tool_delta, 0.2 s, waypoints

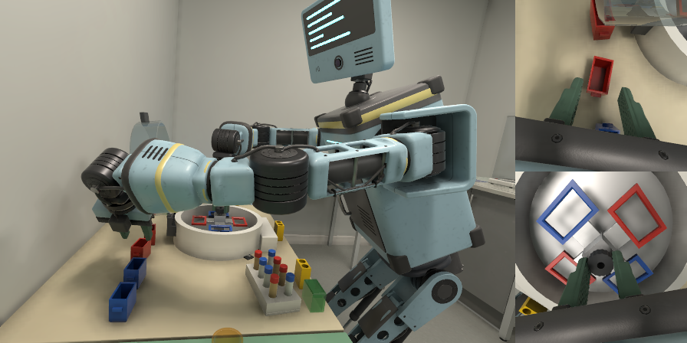R -88 262 798, 0 100 1, -95 0 31, 28. L -260 282 603, 0 82 58, 100 -1 2, 45. Base. Camera 366, 2 17 99, 99 -10 0

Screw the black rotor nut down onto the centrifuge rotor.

R501501500500500558491 L500500500500499500500 B500500500
